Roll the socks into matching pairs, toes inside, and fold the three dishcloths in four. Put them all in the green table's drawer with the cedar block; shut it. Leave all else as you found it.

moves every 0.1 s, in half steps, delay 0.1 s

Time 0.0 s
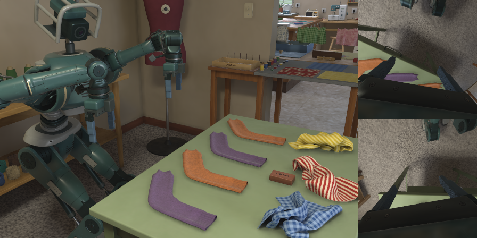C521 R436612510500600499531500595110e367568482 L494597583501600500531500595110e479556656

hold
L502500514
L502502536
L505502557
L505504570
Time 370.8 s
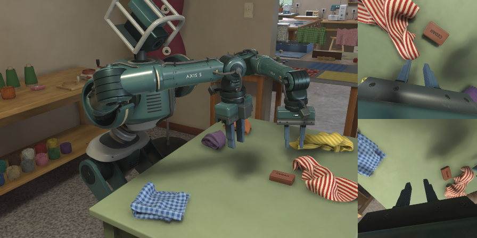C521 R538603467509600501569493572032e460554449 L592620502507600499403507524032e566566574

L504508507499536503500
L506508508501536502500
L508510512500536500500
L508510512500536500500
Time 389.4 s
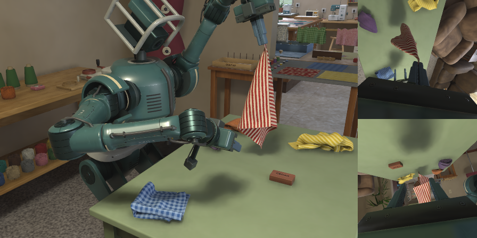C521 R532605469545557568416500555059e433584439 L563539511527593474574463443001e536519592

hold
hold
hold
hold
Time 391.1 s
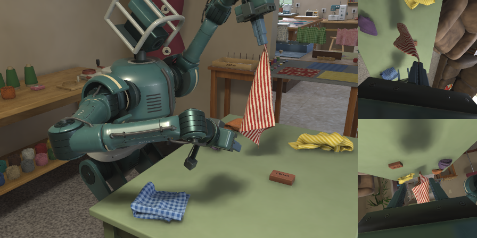C521 R532605469545557568416500555059e433584439 L563539511522593470563463432001e538520593

L497500499500536500500
L498500501498536501500
L500500500498534501500
L498500501500536500500
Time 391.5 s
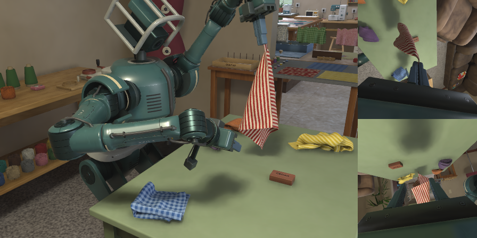C521 R532605469545557568416500555059e433584439 L562539511514593465543462418001e543523595

L498500501500536500500
L498500501500536500500
L498500501500536500500
L497500502500536500500
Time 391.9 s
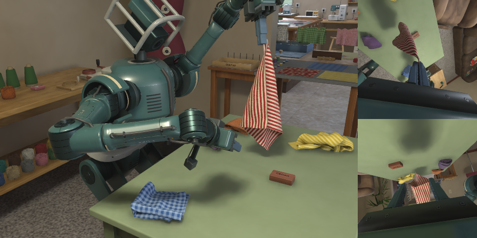C521 R532605469545557568416500555059e433584439 L562539511505593463520463409001e546525595

L498500504500536500500
L498500504500536500500
L498500501500536500500
L498500501500536500500
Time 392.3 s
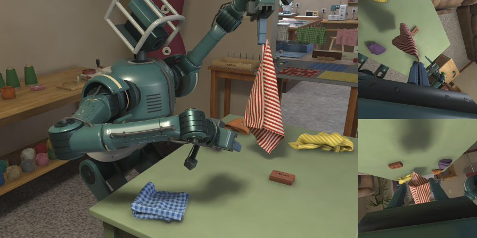C521 R532605469545557568416500555059e433584439 L561539512495593463496463407001e549528594

L497500502500536500500
L497500502500534500500
L497500502500536500500
L498500501500532500500
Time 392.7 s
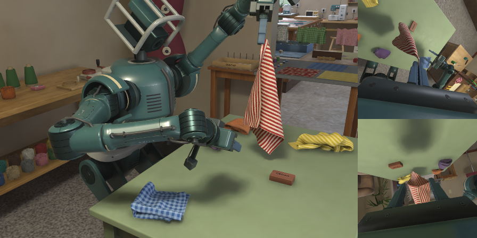C521 R532605469545557568416500555059e433584439 L561539512485593466472463411001e550530590

L498500501500520500500
L498500501500508500500
hold
hold
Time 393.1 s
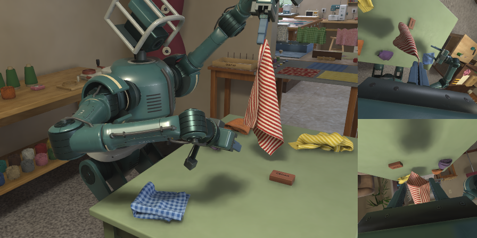C521 R532605469545557568416500555059e433584439 L561539512482593467464463414001e550531588

hold
hold
hold
hold
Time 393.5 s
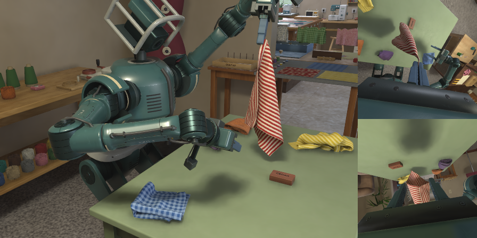C521 R532605469545557568416500555059e433584439 L561539512482593467464463414001e550531588

hold
hold
hold
hold
hold
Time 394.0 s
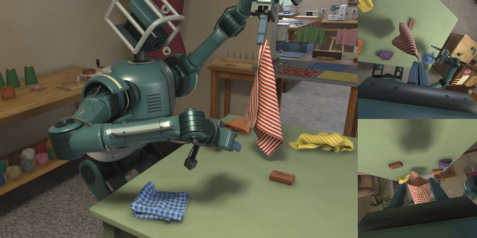C521 R532605469545557568416500555059e433584439 L561539512482593467464463414001e550531588

hold
hold
hold
hold
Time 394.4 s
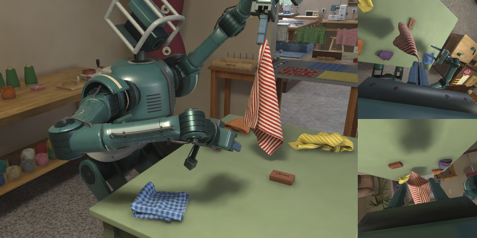C521 R532605469545557568416500555059e433584439 L561539512482593467464463414001e550531588

hold
hold
hold
hold
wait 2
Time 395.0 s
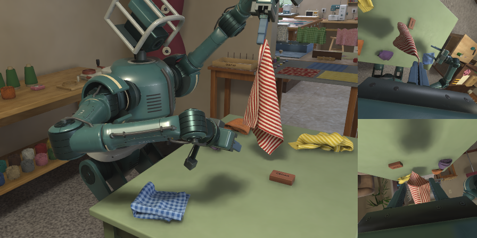C521 R532605469545557568416500555059e433584439 L561539512482593467464463414001e550531588

hold
hold
hold
hold
